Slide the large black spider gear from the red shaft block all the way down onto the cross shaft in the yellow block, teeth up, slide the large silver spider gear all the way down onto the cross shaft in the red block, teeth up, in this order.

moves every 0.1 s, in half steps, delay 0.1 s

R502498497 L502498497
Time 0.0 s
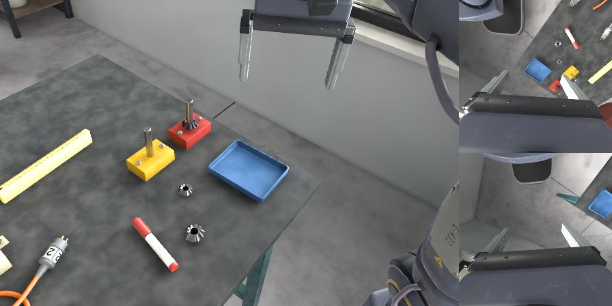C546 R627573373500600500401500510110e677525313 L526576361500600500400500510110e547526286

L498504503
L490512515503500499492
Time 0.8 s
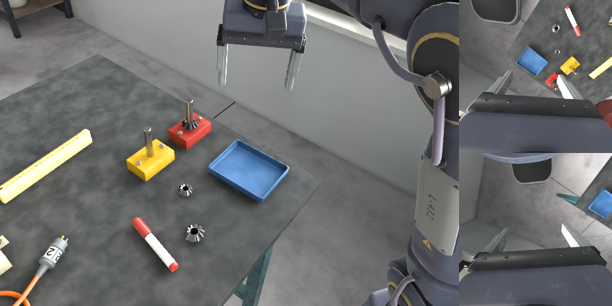C546 R627574373500600500401500510110e677525313 L515591380501600507400500507088e543526303

R502498497 L455560576512496500500
L456560574511496502493
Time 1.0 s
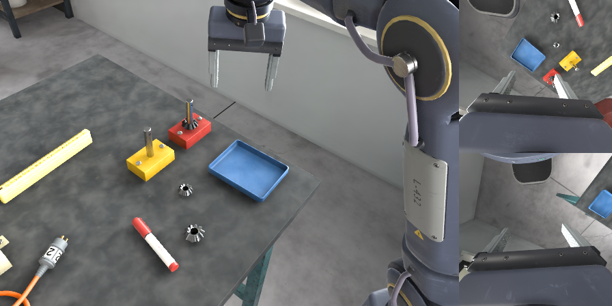C546 R627574373500600500401500510110e677525313 L510598388501599510400500506081e541528311

L456560574511496502500
L454560577512496500494
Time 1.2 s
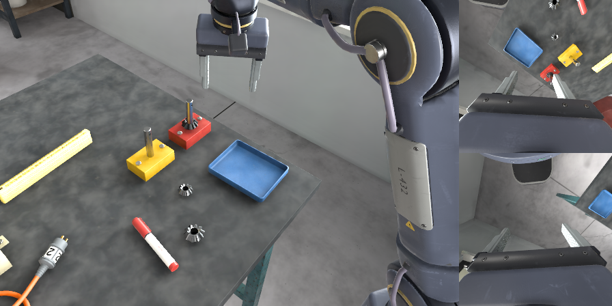C546 R627573373500600500401500510110e677525313 L505605396500599513400500504074e538531319

L455558576512496500500
L455558576512496500492
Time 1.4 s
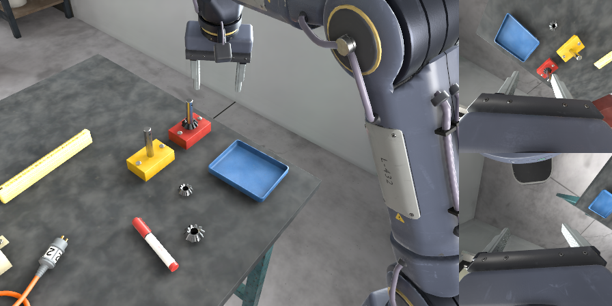C546 R627573373500600500401500510110e677525313 L500611404501599517400500503068e535535327

L458560575512496500500
L457564572512496500496
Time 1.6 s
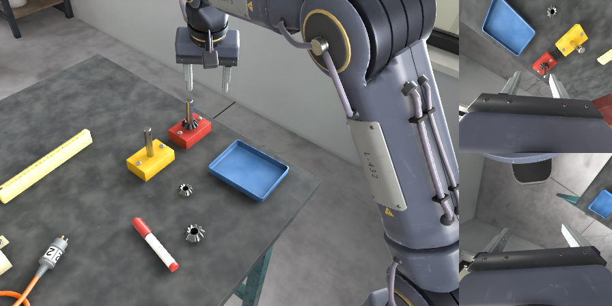C546 R627573373500600500401500510110e677525313 L495618412501598520400500502060e532540334

L461570565509496501500
L469576554509498501500
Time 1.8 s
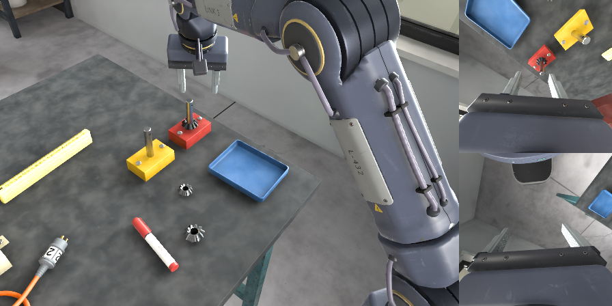C546 R627573373500600500401500510110e677525313 L491625420500597523400500500056e529546341

L478580538
L489578521
